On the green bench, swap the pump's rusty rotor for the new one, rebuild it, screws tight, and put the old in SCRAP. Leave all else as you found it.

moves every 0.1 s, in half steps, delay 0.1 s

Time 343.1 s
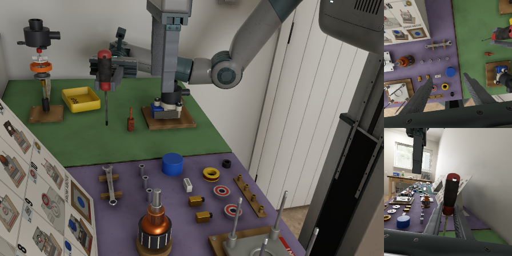C529 R456584446504500400400500496026e539588511 L492566414500600500470500595080e528478340

R504498536 L505498535 B505512500
R504498532 L506498533 B504511500
R505498528 L504498528 B504510501
R503498523 L503498525 B503508501
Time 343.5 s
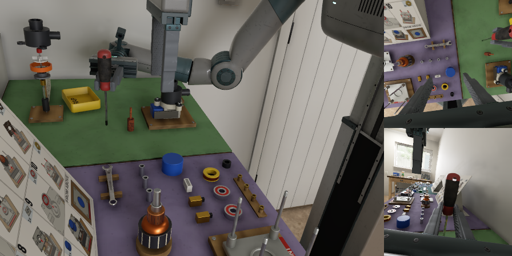C529 R456584447504500400400500496026e539588509 L492566415500600500470500595080e525478339

R505496519 L504498521 B503507500
R502496516 L504498517 B502505500
R504496512 L504498512 B501504500
R503496508
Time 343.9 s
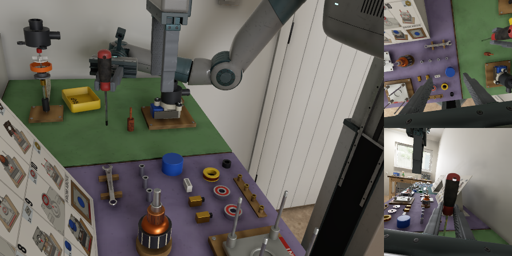C529 R456584447504500400400500496026e539587508 L492566415500600500470500595080e524478339

hold
L504498502
hold
hold
